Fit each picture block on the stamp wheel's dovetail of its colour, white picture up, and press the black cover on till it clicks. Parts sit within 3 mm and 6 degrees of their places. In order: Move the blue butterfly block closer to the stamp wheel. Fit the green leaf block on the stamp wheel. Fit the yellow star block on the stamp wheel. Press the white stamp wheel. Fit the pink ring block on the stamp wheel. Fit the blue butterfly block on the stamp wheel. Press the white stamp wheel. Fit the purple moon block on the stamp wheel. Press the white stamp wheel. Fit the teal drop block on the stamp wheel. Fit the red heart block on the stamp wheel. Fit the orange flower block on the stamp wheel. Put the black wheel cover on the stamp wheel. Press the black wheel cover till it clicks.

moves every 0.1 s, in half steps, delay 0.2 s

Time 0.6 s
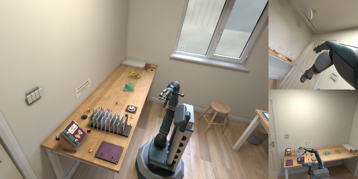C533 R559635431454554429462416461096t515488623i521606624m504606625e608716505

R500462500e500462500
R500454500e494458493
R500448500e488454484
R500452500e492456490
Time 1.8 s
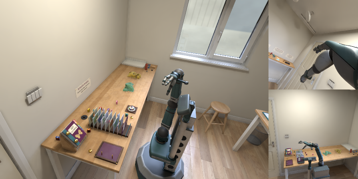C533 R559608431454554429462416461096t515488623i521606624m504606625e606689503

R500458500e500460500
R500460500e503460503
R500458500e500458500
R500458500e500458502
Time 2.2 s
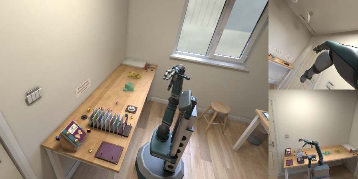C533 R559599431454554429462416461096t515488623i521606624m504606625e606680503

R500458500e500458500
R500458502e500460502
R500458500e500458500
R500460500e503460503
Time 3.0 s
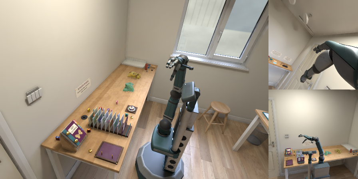C533 R559581431454554429462416461096t515488623i521606624m504606625e606662503

R500460500e503458503
R500458500e500458500
R500458502e500458502
R500458500e500458502
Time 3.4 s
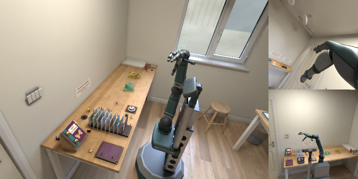C533 R559570431454554429462416461096t515488623i521606624m504606625e606653503

R500458500e500458502
R500462500e503460505
R500468500e511464514
R500474502e512468516
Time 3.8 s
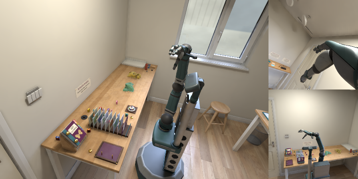C533 R559563431454554429462416461096t515488623i521606624m504606625e607644503

R500484502e506480509
R500492500e500492500
hold
hold
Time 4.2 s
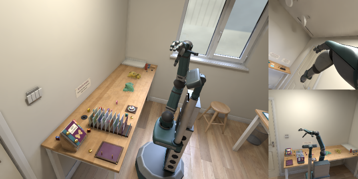C533 R559559431454554429462416461096t515488623i521606624m504606625e608639506

hold
R500496500
R500490500e500492500
R500484498e502482502
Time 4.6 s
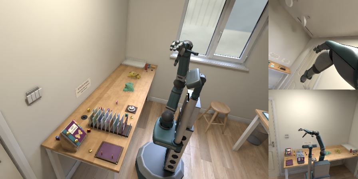C533 R559559431454554429462416461096t515488623i521606624m504606625e608639505

R500476500e503474503
R500468500e500468502
R500460500e500460498
R500452500e494456493
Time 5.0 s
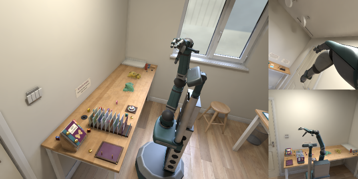C533 R559554431454554429462416461096t515488623i521606624m504606625e608634505

R500446500e488454484
R500450500e491456488
R500454500e497458495
R500458502e500458500
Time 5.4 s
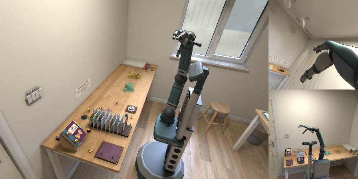C533 R559543431454554429462416461096t515488623i521606624m504606625e606624503

R500458500e500460500
R500458500e500458498
R500460500e502460502
R500460500e500460500
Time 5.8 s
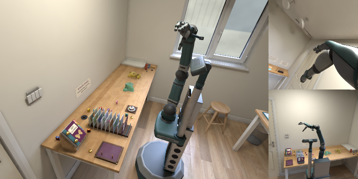C533 R559534431454554429462416461096t515488623i521606624m504606625e606615502

R500460500e500460500
R500460500e502460502
R500458500e500458500
R500458502e500458500
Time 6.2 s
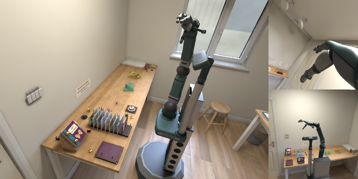C533 R559524431454554429462416461096t515488623i521606624m504606625e606606503

R500460500e503460503
R500458500e500458500
R500458500e500458500
R500458500e500458498
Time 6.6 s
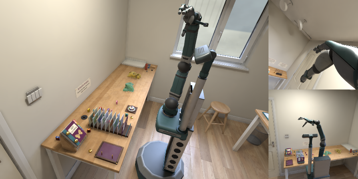C533 R559516431454554429462416461096t515488623i521606624m504606625e606597503

R500460500e500460502
R500458500e500460500
R500458500e500458498
R500460500e503460503
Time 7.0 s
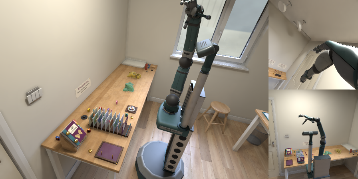C533 R559505431454554429462416461096t515488623i521606624m504606625e606588503

R500458500e500458502
R500458502e503458503
R500460500e503458503
R500458500e500458498
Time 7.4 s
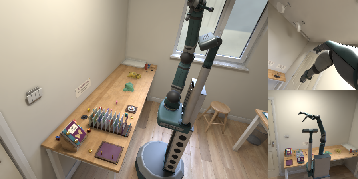C533 R559497431454554429462416461096t515488623i521606624m504606625e606579503

R500458500e500460500
R500460500e500458502
R500460500e500460502
R500462500e503460505
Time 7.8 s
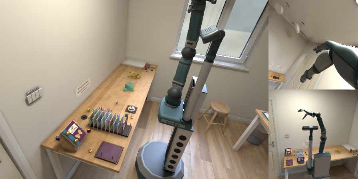C533 R559488431454554429462416461096t515488623i521606624m504606625e607570503

R500468500e512462516
R500476502e512470516
R500486502e506484507
R500494500e500494500
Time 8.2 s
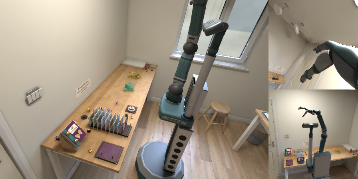C533 R559482431454554429462416461096t515488623i521606624m504606625e608562505

hold
hold
hold
R487508488504502499500t500510501i500490501m500489500
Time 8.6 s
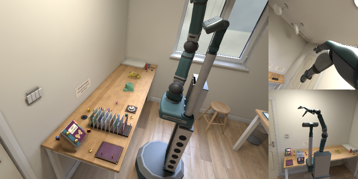C533 R559481431454554429462416461096t515488623i521606624m504606625e608561506

R472520475508502500500t500512501i500488501m500488500
R457534462512504499500t500513501i500487500m500488500
R447544454516504501500t500512500i500489500m500488500
R433558447522506499500t500512500i500488500m500488500
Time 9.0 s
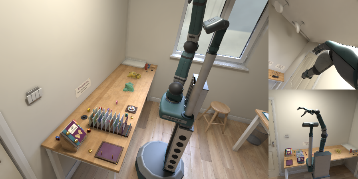C533 R552487425453559434461419456076t515501625i521591625m504593625e607561504

R424570443524506499500t500512500i500488500m500488500
R418578442526506498500t500511500i500488500m500488500
R417584446526506498500t500510500i500489500m500488500
R418590450526504498500t500509500i500495500m500495500
